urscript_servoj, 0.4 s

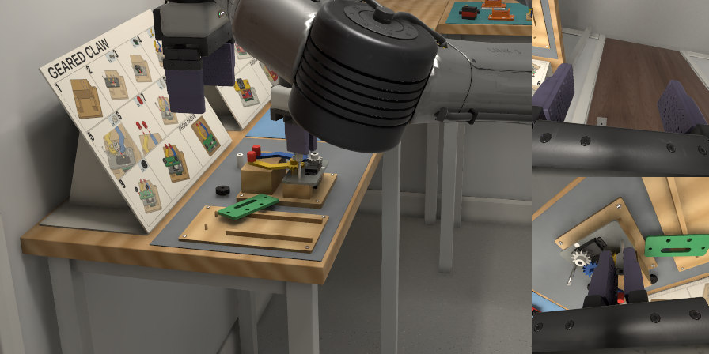R joints 99 29 -109 107 -87 74 -84, 487 -99 104, 0 -1 -100, 34 94 -1, 11. L joints 109 53 -88 102 105 -104 51, 499 292 315, 0 0 -100, 0 100 0, 94. Torso joints 315. Camera 148 1203 605, 27 -88 -38, -96 -28 -4
servoj([1.7304, 0.5143, -1.9030, 1.8653, -1.5144, 1.2954, -1.4689]) # right
rq_move(226) # right
servoj([1.8962, 0.9282, -1.5403, 1.7760, 1.8268, -1.8123, 0.8827]) # left
rq_move(0) # left
set_torso([0.315])

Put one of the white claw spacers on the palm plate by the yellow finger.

servoj([1.7136, 0.5121, -1.9107, 1.8619, -1.5327, 1.2830, -1.4661]) # right
rq_move(235) # right
